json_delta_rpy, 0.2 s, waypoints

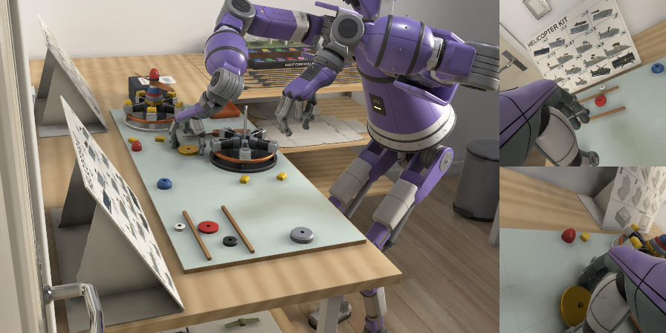R 608 -165 26, 0 0 -100, 38 -92 0, 67, tips 15 6 124, 24 88 125, 6 87 125, -10 40 66. L 582 220 214, 0 0 -100, -100 0 0, 40, tips 15 -19 124, 24 -74 125, 6 -74 125, -10 -40 66. Base. Camera 1420 1081 675, -58 -70 -43, -79 62 6

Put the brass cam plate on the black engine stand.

{"right": {"position": {"x": -1.0, "y": 0.2, "z": -1.5}, "rotation": {"roll": 0.2, "pitch": 0.1, "yaw": 0.1}, "grip": 0.59, "thumb": {"thumb_x": 0.0, "thumb_y": 5.0, "thumb_z": 0.0}, "index": {"index_x": 0.0, "index_y": -6.0, "index_z": 0.0}, "middle": {"middle_x": 0.0, "middle_y": -5.0, "middle_z": 0.0}, "ring": {"ring_x": 0.0, "ring_y": 0.0, "ring_z": 0.1}}, "left": {"position": {"x": 0.3, "y": -0.1, "z": 0.1}, "thumb": {"thumb_x": -0.4, "thumb_y": 0.6, "thumb_z": 0.0}, "index": {"index_x": 0.0, "index_y": -0.4, "index_z": -0.1}, "middle": {"middle_x": 0.0, "middle_y": -0.1, "middle_z": 0.0}, "ring": {"ring_x": 0.0, "ring_y": 0.0, "ring_z": 0.1}}, "base": {"forward": -0.1, "left": 0.2, "turn_left": 0.0}}
